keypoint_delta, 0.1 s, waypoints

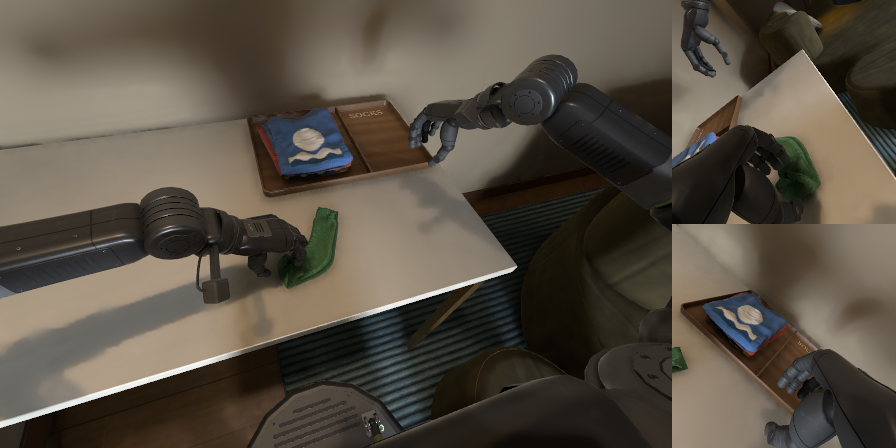R 202 371 475, -11 99 5, -49 -10 87, 43, tips 15 18 124, 21 76 125, 4 76 125, -13 76 122, -28 79 109. L -77 486 264, 7 100 5, -88 9 -47, 44, tips 15 -17 124, 21 -76 125, 4 -76 125, -13 -77 122, -27 -79 109. Base. Head -17 49. Camera 1325, 4 80 60, 100 -5 0

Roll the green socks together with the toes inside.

R500500501497499503503500496t500500500i500499500m500500500r500500500l500499500 L492504495503499501495500497t499499500i500500500m500500500r500500500l500500500 B500500500 E503499
